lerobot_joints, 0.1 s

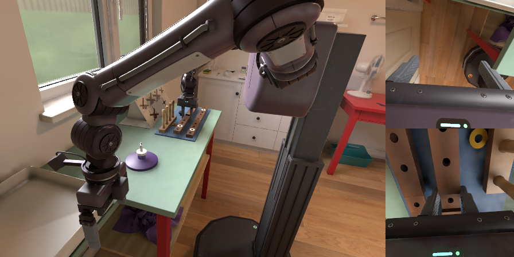R joints 89 71 -123 98 -56 -5 31, 405 -401 33, 0 0 -100, 100 -9 0, 36. L joints -37 118 8 100 -55 16 116, 424 463 156, 0 0 -100, 0 -100 0, 110. Torso joints 768. Base. Camera 212 782 568, 11 -89 -45, -98 -16 7
{"right_j1.pos": 89.0, "right_j2.pos": 70.8, "right_j3.pos": -122.5, "right_j4.pos": 97.7, "right_j5.pos": -56.5, "right_j6.pos": -4.5, "right_j7.pos": 30.6, "right_grip.pos": 33, "left_j1.pos": -37.4, "left_j2.pos": 117.9, "left_j3.pos": 8.5, "left_j4.pos": 99.7, "left_j5.pos": -54.7, "left_j6.pos": 16.5, "left_j7.pos": 116.4, "left_grip.pos": 100, "t1.pos": 767.6, "forward.pos": 0.0, "left.pos": 0.0, "turn_left.pos": 0.0}

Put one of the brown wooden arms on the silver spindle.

{"right_j1.pos": 92.4, "right_j2.pos": 72.7, "right_j3.pos": -120.2, "right_j4.pos": 101.6, "right_j5.pos": -62.2, "right_j6.pos": -4.7, "right_j7.pos": 32.6, "right_grip.pos": 23, "left_j1.pos": -37.4, "left_j2.pos": 117.9, "left_j3.pos": 8.4, "left_j4.pos": 99.7, "left_j5.pos": -54.7, "left_j6.pos": 16.4, "left_j7.pos": 116.4, "left_grip.pos": 100, "t1.pos": 767.7, "forward.pos": 0.0, "left.pos": 0.0, "turn_left.pos": 0.0}
